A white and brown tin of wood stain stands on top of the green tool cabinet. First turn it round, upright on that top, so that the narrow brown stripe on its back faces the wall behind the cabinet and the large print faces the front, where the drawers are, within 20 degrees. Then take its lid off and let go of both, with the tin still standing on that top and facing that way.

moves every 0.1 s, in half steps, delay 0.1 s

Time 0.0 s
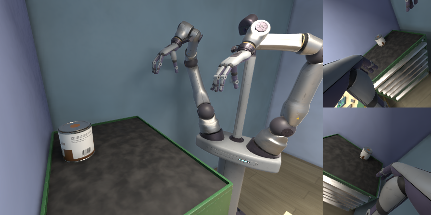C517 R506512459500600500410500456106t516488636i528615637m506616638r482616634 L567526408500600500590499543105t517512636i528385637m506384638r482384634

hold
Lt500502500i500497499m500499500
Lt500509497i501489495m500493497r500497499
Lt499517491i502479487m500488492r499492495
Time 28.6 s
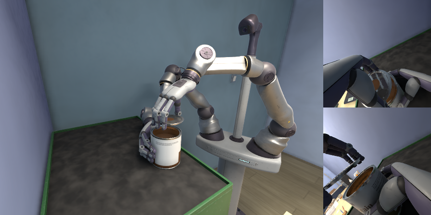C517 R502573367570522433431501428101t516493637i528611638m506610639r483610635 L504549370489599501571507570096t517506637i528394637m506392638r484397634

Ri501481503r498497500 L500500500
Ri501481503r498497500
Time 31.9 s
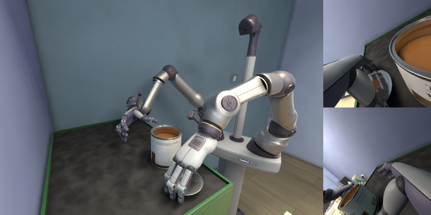C517 R481564388570522433431500428106t516473626i530630628m506631628r481631625 L514584337493600505572502570098t517508636i528394637m505393638r484397634

Lt500502499i500498500m500497500r500497500
Lt500503499i500497500m500496500r500496500
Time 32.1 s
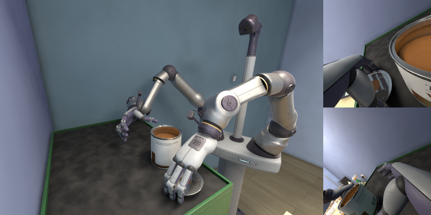C517 R481564388570522433431500428106t516473626i530630628m505631628r481631625 L514584337493600505572502570100t517509636i528393637m505392638r483396634

Lt500509496i501491499m500488498r499489500
Lt500509496i501490498m500487498r499486499
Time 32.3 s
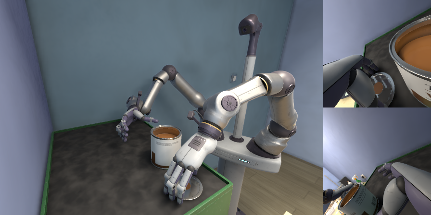C517 R481564388570522433431500428106t516473626i530630628m506631628r481631625 L514584337493600505572502570105t517511635i528390637m505390638r483393634

hold
Lt500503499i500496498m500496498r499493497
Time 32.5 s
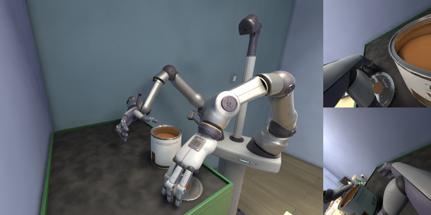C517 R481564388570522433431500428106t516473626i530630628m506631628r481631625 L514584337493600505572502570105t517518632i529383636m506380636r482383633

L500496500t500505498i501495497m500497497r499494496
L500490500t500503499m500498498
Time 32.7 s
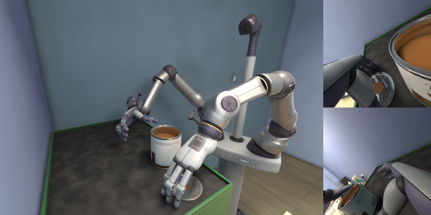C517 R481564388570522433431500428106t516473626i530630628m505631628r481631625 L514584337493600505572502570105t517520631i529381635m506378635r482380632

L502478501t499500500
L506462501t500498501
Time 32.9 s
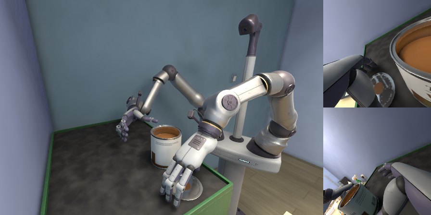C517 R481564388570522433431500428106t516473626i530630628m505631628r481631625 L514583337493600505572502569105t517522630i529378633m506376633r482376629

L513444502
L519432503
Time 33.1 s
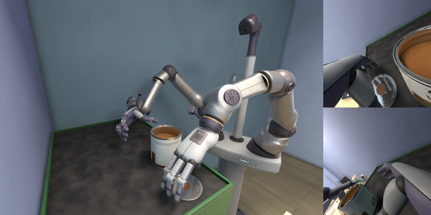C517 R481564388570522433431500428106t516473626i530630628m506631628r481631625 L515578338493600505572502569105t517520631i529377633m505376633r482376629

L523424503
L527420505
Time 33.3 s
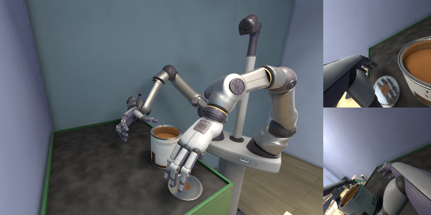C517 R481564388570522433431500428106t516473626i530630628m506631628r481631625 L517570338493600505572502570105t517520631i529377633m506376633r482376629

L522430505
L516452504
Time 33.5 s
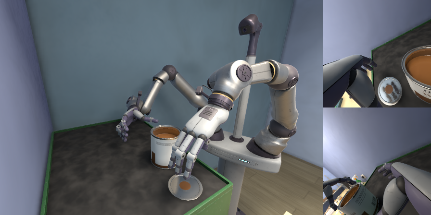C517 R481564388570522433431500428106t516473626i530630628m506631628r481631625 L520562338492600505572502569105t517520631i529377633m506376633r482376629

L508476502
L504490500
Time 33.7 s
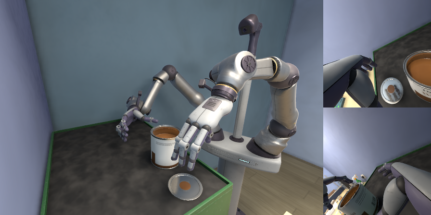C517 R481564388570522433431500428106t516473626i530630628m505631628r481631625 L522557339492600505572502569105t517520631i529377633m506376633r482376629

hold
hold
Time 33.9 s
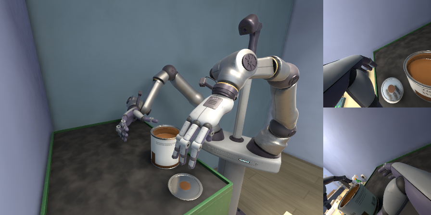C517 R481564388570522433431500428106t516473626i530630628m505631628r481631625 L522557339493600505572502569105t517520631i529377633m506376633r482376629

hold
hold
